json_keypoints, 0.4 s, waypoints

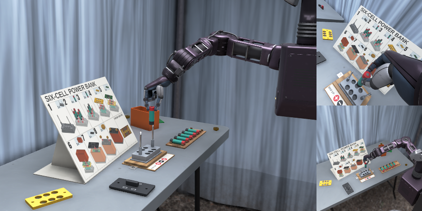R 533 77 198, -2 22 -97, 97 22 3, 6, tips 13 26 105, 13 52 106, 5 37 54, -8 35 48, -18 34 44. Base. Camera 98 1244 505, 32 -92 -23, -94 -34 3
{"arm": {"points": [536.0, 50.7, 314.8, 520.5, 74.5, 197.5, 545.6, 80.3, 198.2], "thumb": [12.6, 26.2, 104.9], "index": [12.8, 52.1, 105.9], "middle": [5.4, 37.0, 54.3], "ring": [-8.2, 35.2, 48.2], "little": [-18.5, 34.4, 44.3]}, "base": [0.0, 0.0, 0.000]}

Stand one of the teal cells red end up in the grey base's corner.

{"arm": {"points": [539.4, 68.6, 268.0, 526.8, 96.1, 151.5, 546.6, 99.4, 151.9], "thumb": [12.7, 34.4, 102.6], "index": [13.8, 43.5, 103.5], "middle": [5.3, 37.0, 54.2], "ring": [-8.3, 35.3, 48.0], "little": [-18.3, 34.5, 44.3]}, "base": [0.1, 0.0, 0.000]}
